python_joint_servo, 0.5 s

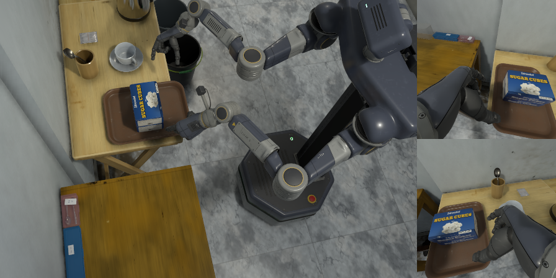R joints -13 88 93 76 -46 -80 -26, 632 -321 198, 16 57 -80, 88 -45 -14, 59, tips 15 -4 124, 15 98 125, 6 43 74, -10 40 66, -21 39 60. L joints 16 88 -93 78 53 -58 114, 630 -42 197, 16 -57 -81, -89 -43 13, 59, tips 15 4 124, 15 -97 125, 6 -44 74, -10 -40 66, -21 -39 59. Torso joints 558. Camera 787 602 1487, -17 -39 -90, -97 22 9
right.servo_j([-0.230, 1.537, 1.616, 1.322, -0.797, -1.390, -0.456])
right.gripper.move(0.059)
right.move_thumb(0.015, -0.004, 0.124)
right.move_index(0.015, 0.098, 0.125)
right.move_middle(0.006, 0.043, 0.074)
right.move_ring(-0.010, 0.040, 0.066)
right.move_little(-0.021, 0.039, 0.060)
left.servo_j([0.277, 1.541, -1.630, 1.358, 0.930, -1.011, 1.985])
left.gripper.move(0.059)
left.move_thumb(0.015, 0.004, 0.124)
left.move_index(0.015, -0.097, 0.125)
left.move_middle(0.006, -0.044, 0.074)
left.move_ring(-0.010, -0.040, 0.066)
left.move_little(-0.021, -0.039, 0.059)
torso.move(0.558)

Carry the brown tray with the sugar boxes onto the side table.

right.servo_j([-0.107, 1.513, 1.649, 1.193, -0.729, -1.441, -0.557])
right.move_thumb(0.015, -0.003, 0.124)
right.move_index(0.015, 0.097, 0.125)
right.move_ring(-0.010, 0.041, 0.065)
right.move_little(-0.021, 0.039, 0.059)
left.servo_j([0.235, 1.505, -1.643, 1.291, 0.904, -0.893, 1.939])
left.gripper.move(0.060)
left.move_thumb(0.015, 0.005, 0.124)
left.move_index(0.015, -0.098, 0.125)
left.move_ring(-0.010, -0.040, 0.065)
